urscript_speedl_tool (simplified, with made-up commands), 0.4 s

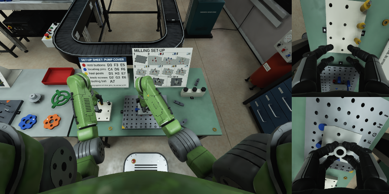R -5 722 338, 0 100 0, 35 0 -94, 8, tips 20 -11 145, 18 12 146, -18 9 145, -18 -10 146. L -304 694 329, 0 100 0, -6 1 100, 34, tips 18 25 147, 18 -26 147, -18 -25 146, -18 25 147. Base. Head 0 60. Camera 814, 0 87 50, 100 0 0

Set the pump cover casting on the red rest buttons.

right: speedl(in_tool([0.003, -0.002, 0.036, 0.00, 0.00, 0.04]), a=5)
right: rq_move(255)
right: set_thumb([0.000, 0.000, 0.000])
right: set_index([0.000, 0.000, 0.000])
right: set_middle([0.000, 0.000, 0.000])
right: set_ring([0.000, 0.000, 0.000])
left: speedl(in_tool([0.000, 0.000, 0.000, 0.00, 0.00, 0.00]), a=5)
left: rq_move(186)
left: set_thumb([0.000, 0.000, 0.000])
left: set_index([0.000, 0.000, 0.000])
left: set_middle([0.000, 0.000, 0.000])
left: set_ring([0.000, 0.000, 0.000])
set_base([0.000, 0.000, 0.000])
set_head([0.00, 0.00])
